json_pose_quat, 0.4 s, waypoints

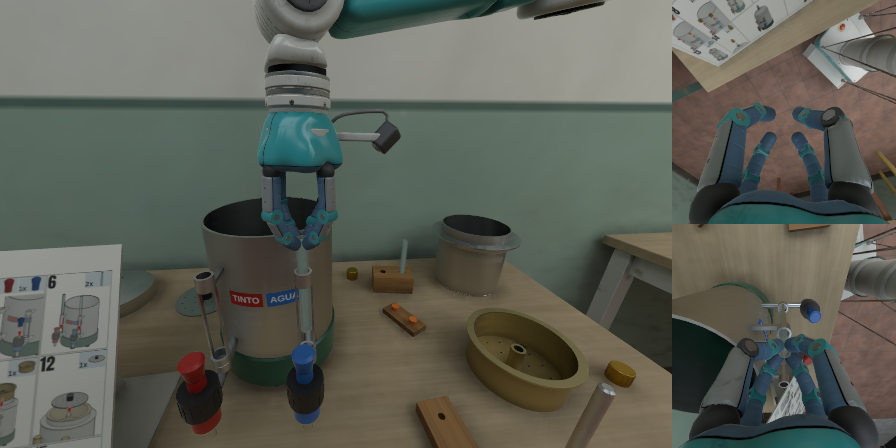R 397 -146 284, -1 3 -100, -33 94 3, 7, tips 0 -9 122, 10 0 122, 0 11 123, -10 0 122. L 354 352 332, 0 -1 -100, -10 -100 1, 30, tips 0 22 123, 22 0 123, 0 -22 123, -22 0 123. Base. Camera 156 -47 396, 80 -48 -35, -51 -86 0
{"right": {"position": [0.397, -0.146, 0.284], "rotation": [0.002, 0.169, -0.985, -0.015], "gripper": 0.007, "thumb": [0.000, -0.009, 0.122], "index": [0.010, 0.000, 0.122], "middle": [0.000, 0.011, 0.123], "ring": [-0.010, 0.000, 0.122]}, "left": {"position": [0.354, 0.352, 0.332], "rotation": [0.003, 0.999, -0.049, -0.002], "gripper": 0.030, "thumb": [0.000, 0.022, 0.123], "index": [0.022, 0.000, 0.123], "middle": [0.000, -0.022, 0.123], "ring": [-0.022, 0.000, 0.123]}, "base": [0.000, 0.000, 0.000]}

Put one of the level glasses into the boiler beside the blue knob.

{"right": {"position": [0.397, -0.146, 0.268], "gripper": 0.000, "thumb": [0.000, 0.018, 0.100], "index": [-0.026, 0.000, 0.088], "middle": [0.000, -0.027, 0.087], "ring": [0.026, 0.000, 0.088]}, "base": [0.000, 0.000, -0.001]}
